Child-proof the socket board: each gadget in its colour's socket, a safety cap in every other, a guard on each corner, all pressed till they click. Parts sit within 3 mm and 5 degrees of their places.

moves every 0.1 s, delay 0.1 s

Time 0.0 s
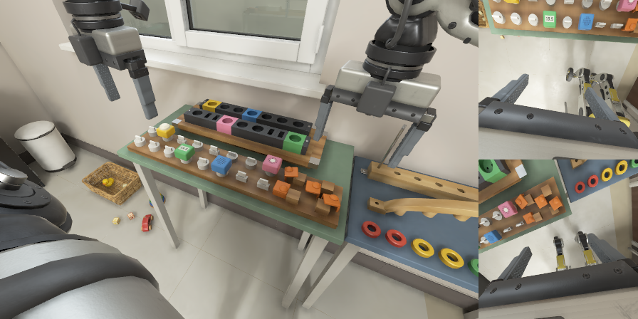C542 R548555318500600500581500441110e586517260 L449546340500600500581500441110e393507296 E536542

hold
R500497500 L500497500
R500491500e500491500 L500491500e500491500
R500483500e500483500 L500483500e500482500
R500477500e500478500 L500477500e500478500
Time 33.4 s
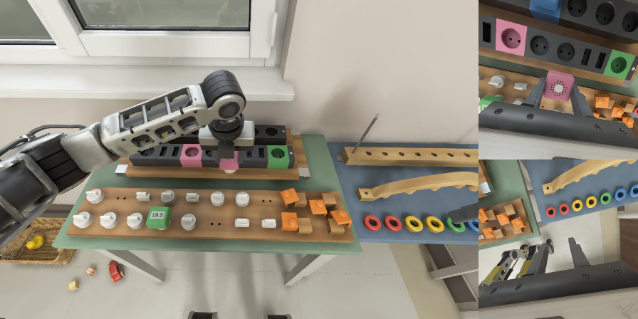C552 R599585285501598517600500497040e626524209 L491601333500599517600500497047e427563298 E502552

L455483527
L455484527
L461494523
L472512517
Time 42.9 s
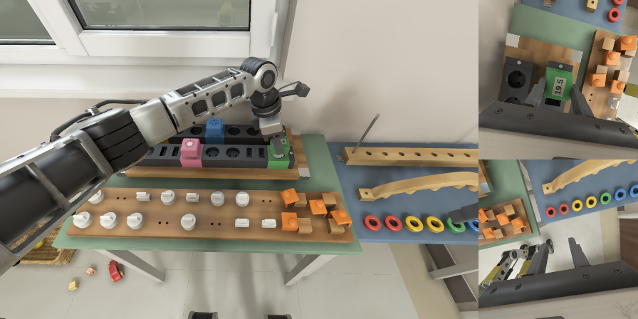C552 R599585285501598517600500497040e626524209 L528606347534594499497500400047e452555304 E502552

L500515500
L500517500e501504498
L499523500e502506497
L499524500e502508496
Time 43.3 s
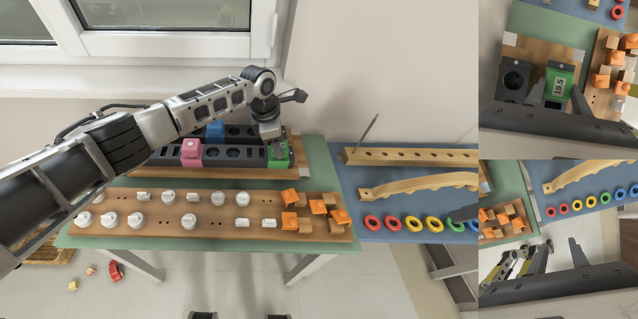C552 R599585286501598518600499497040e626524210 L528609348535594499497501400047e453556304 E502552

L499522500
L499511500
L499500500
L499497500
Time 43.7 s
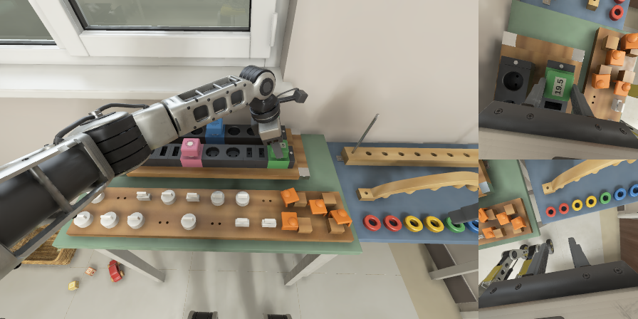C552 R599585285501598517600500497040e626524210 L528609347535594499497500400047e452556303 E502552

hold
hold
hold
L499497500500499501510
L499497500500499501509
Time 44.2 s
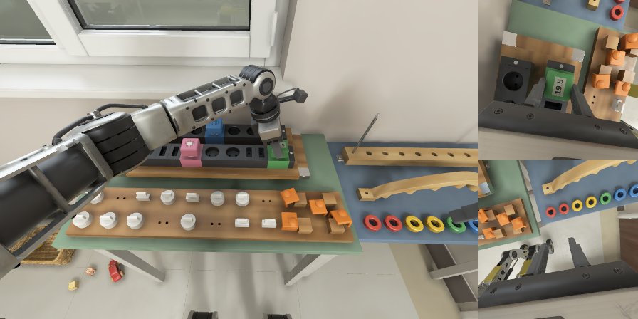C552 R599585285501598517600500497040e626524209 L528609347535594499497500400047e452556303 E502552

hold
hold
L500498499
L500487499
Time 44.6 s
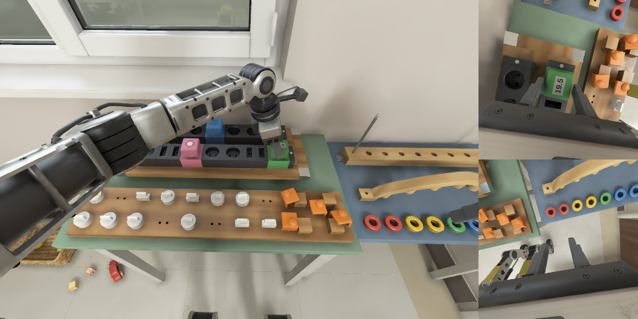C552 R599585285501598517600500497040e626524209 L528608347535594500498500400056e451556303 E502552

L499476496
L496477481499500502500
L493486465499500504500
L491501456500500505500e479507498
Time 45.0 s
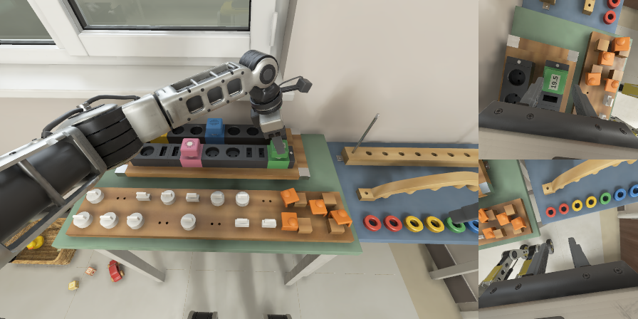C552 R599585285501598517600500497040e626524209 L527600343533594499498500400056e448554305 E502552

L491513452500500505466e481511495
L491519450500500505500e485514493
L491519450500500505500
L490519451499500505500
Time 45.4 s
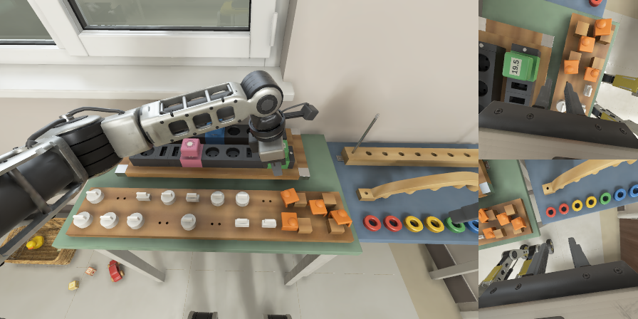C552 R599585285501598517600500497040e626524209 L523604323526597500498501400022e440559303 E502552

L490519453499500505500
L492521462500500505500
L495522473
L498516486499501501500
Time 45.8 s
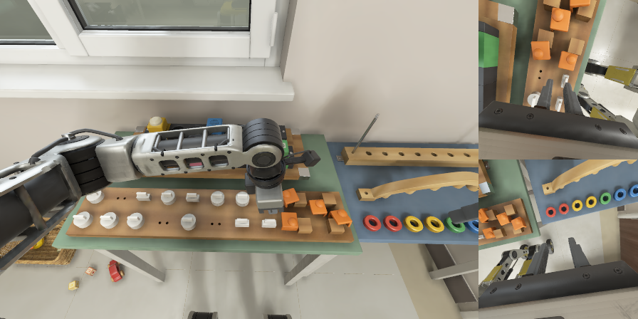C552 R599585285501598517600500497040e626524210 L519613303519598500498501400022e437565299 E502552

L499508496
L500503500
hold
hold
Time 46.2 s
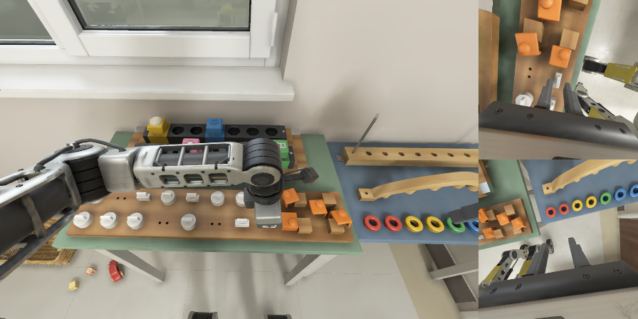C552 R599585285501598517600500497040e626524209 L518617299518598499497500400022e436567297 E502552

L500507500
L500515500500500501500
L500515500
L500510500
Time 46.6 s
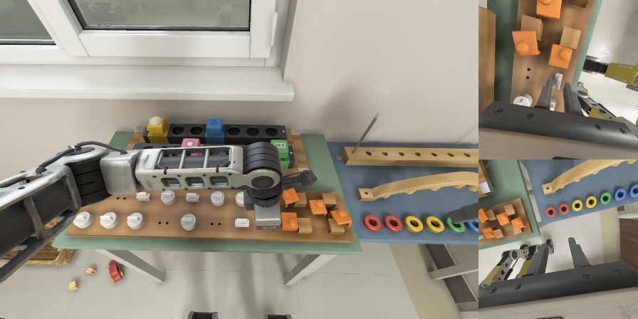C552 R599585285501598517600500497040e626524210 L518621299517599499497500400022e437569297 E502552

L500505500
L500502500500500500478
hold
hold
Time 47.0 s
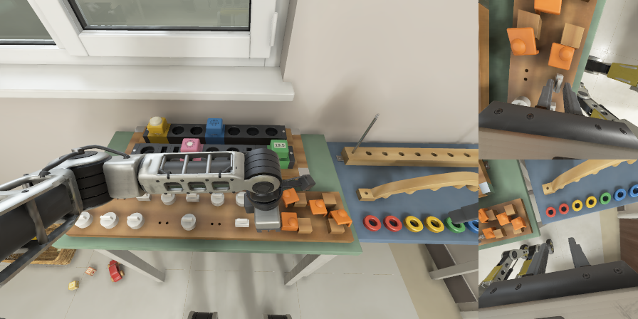C552 R599585285501598517600500497040e626524210 L518623299517599499497500400007e437570296 E502552

hold
L500498500
L500487501
L499476504500498500500
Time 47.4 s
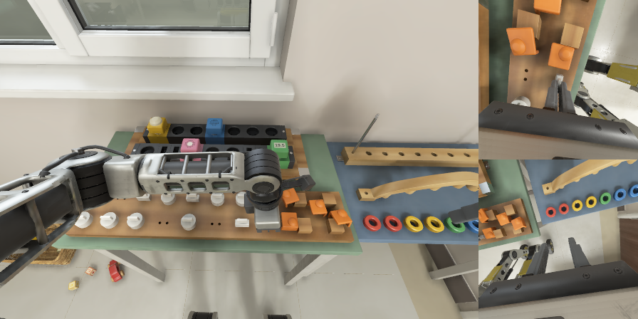C552 R599585285501598517600500497040e626524210 L518623299517599499497500400005e437570296 E502552

L497474515500487500500
L494476527500474500500
L492480536500466500500
L491483542501462500500
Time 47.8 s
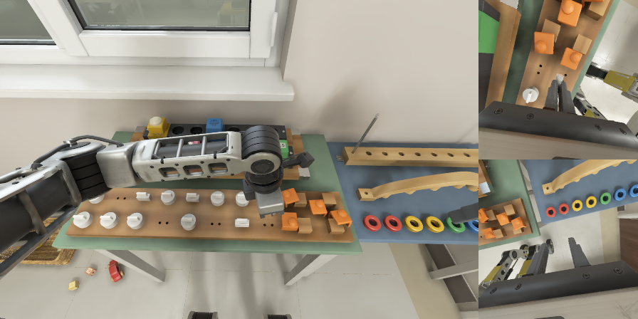C552 R599585285501598517600500497040e626524210 L517612306517599503518500402005e436566298 E502552

L490485543501460500500e502492505
L490486543500460500500
L490486543500460500500
L490486542500460500500
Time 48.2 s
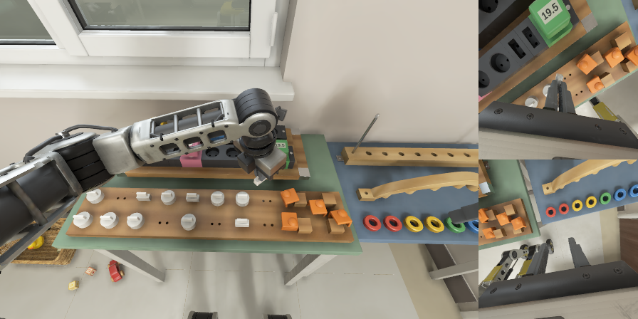C552 R599585285501598517600500497040e626524210 L513605325512599512570500429005e437563300 E502552

L490486541501460500500
L491489538501462500500
L493501528500472500500
L495511519500483500500
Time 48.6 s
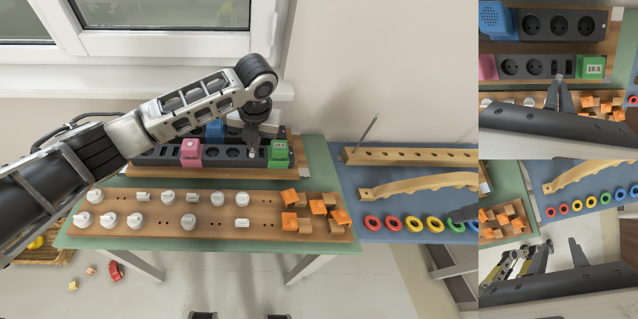C552 R599585285501598517600500497040e626524209 L508600343503599517598500482005e443560302 E502552

L497511509501493500500
L499506502501498500500
L500503500
hold
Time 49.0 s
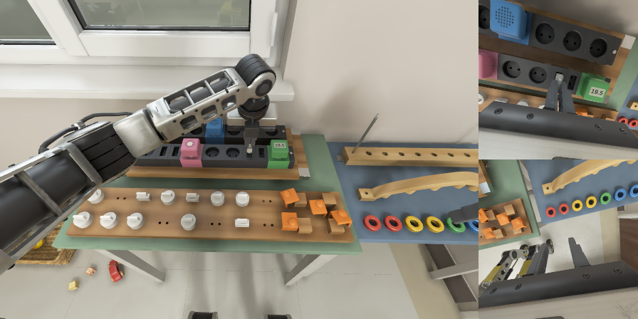C552 R599585285501598517600500497040e626524209 L507603348500598517600500498005e445560302 E502552

hold
hold
L501507499
L501513500
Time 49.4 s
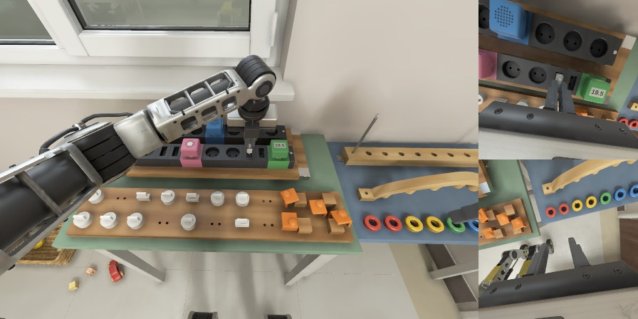C552 R599585285501598517600500497040e626524210 L507604348500598518600500498005e445560302 E502552

L500516500500501500500
L500515500
L500515500
L500515500
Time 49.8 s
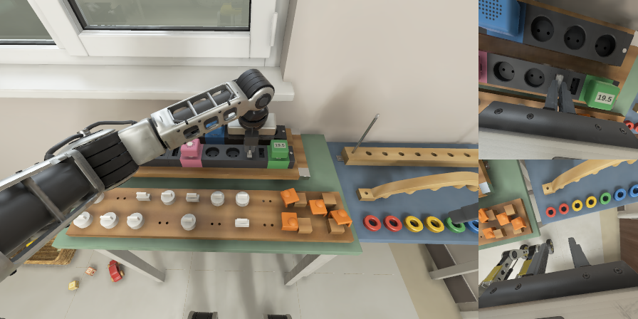C552 R599585285501598517600500497040e626524210 L507611348500598517600500497005e446563301 E502552

L500516500e500503499
L500521501
L500522501
L500521500
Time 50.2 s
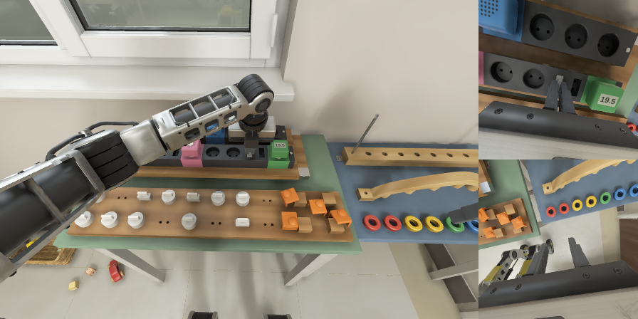C551 R599585286501598518600500497040e626524211 L508612349500598518600500497005e446563302 E502552

L500511500
L500501500
L500498500
hold
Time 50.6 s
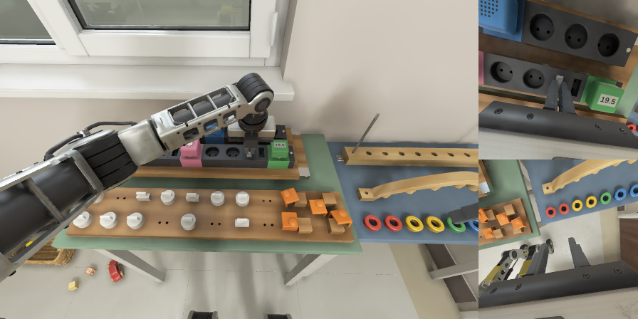C552 R599585285501599517600500497040e626524209 L507612347500598518600500497005e445563300 E502552

hold
hold
L501497500
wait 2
L501497500499500500511
hold
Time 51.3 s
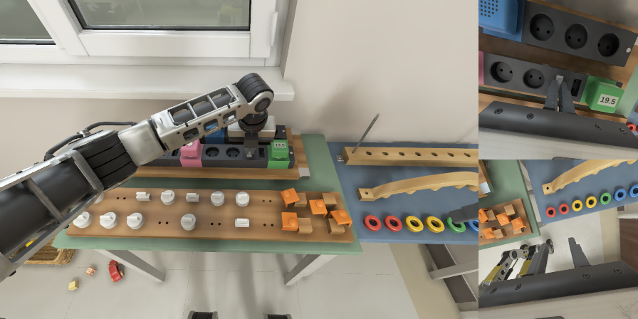C552 R599585285501598517600500497040e626524209 L507612347500598518600500497005e445563300 E502552

hold
hold
L498494499
L498482498
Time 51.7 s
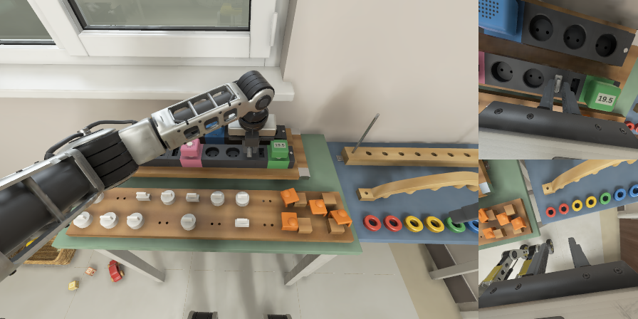C552 R599585285501598517600500497040e626524209 L507611348501599517600500497016e446562301 E502552

L492479491
L480485477498500500500
L471496467496499500500
L468506463495499500500
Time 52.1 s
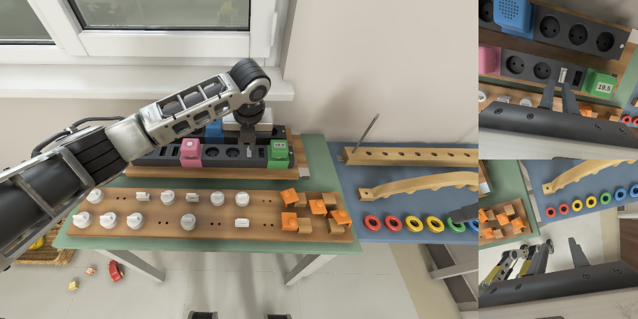C552 R599585285501598517600500497040e626524209 L503604342501599516600500497016e440562301 E502552

L468511462495500500524e463512484
L468512461495500501500e463510483
L467512461495500501500
L468512461495500500500
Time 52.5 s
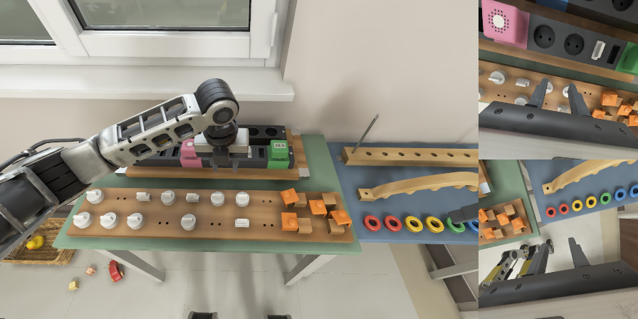C552 R599585285501598517600500497040e626524209 L489607326500600510600500498040e423568294 E502552

L468512461496499500500
L468512461496499501500
L471513466496500501500
L477515473496500500500
